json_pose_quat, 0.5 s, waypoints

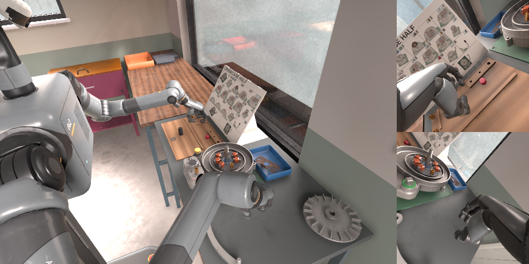R 532 -253 133, -2 -2 -100, 91 42 -2, 30, tips 17 24 124, 26 70 125, 6 70 125, -13 40 67. L 577 346 86, 0 0 -100, -98 21 0, 12, tips 17 -26 108, 26 -66 109, 6 -44 74, -13 -40 66. Base. Camera 286 -575 702, 24 78 -58, 93 -35 -8
{"right": {"position": [0.532, -0.253, 0.133], "rotation": [0.003, -0.538, -0.843, 0.012], "gripper": 0.030, "thumb": [0.017, 0.024, 0.124], "index": [0.026, 0.070, 0.125], "middle": [0.006, 0.070, 0.125], "ring": [-0.013, 0.040, 0.067]}, "left": {"position": [0.577, 0.346, 0.086], "rotation": [0.003, 0.630, -0.776, 0.000], "gripper": 0.012, "thumb": [0.017, -0.026, 0.108], "index": [0.026, -0.066, 0.109], "middle": [0.006, -0.044, 0.074], "ring": [-0.013, -0.040, 0.066]}, "base": [0.000, 0.000, 0.000]}

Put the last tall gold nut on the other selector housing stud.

{"right": {"gripper": 0.029, "index": [0.025, 0.070, 0.125], "middle": [0.006, 0.069, 0.124], "ring": [-0.013, 0.040, 0.068]}, "left": {"position": [0.647, 0.525, 0.046], "rotation": [0.003, 0.611, -0.791, 0.004], "index": [0.025, -0.066, 0.109]}}
